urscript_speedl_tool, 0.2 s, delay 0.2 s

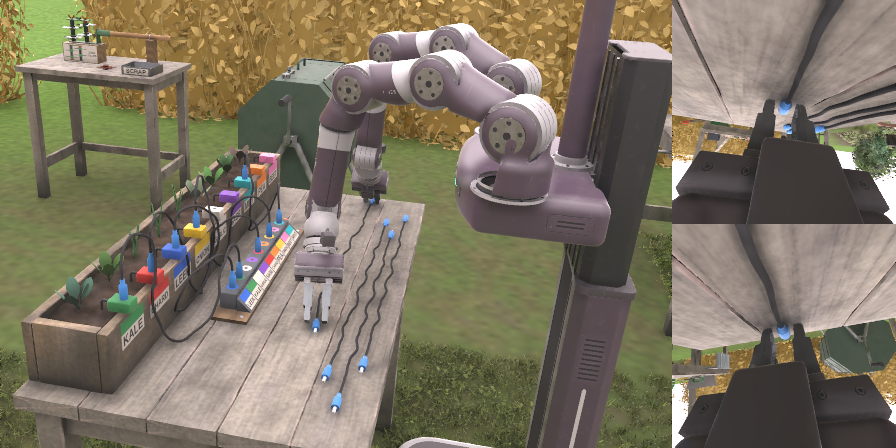R 138 694 1831, 14 75 65, -98 0 21, 23. L -3 693 1164, -2 74 -68, 100 -1 -3, 23. Base. Camera 716, 2 39 92, 100 -5 0

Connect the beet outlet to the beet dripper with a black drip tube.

speedl(in_tool([0.000, 0.000, 0.000, 0.00, 0.00, 0.00]), a=5) # right
rq_move(192) # right
speedl(in_tool([0.000, 0.000, 0.000, 0.00, 0.00, 0.00]), a=5) # left
rq_move(193) # left
set_base([0.000, 0.000, 0.00])
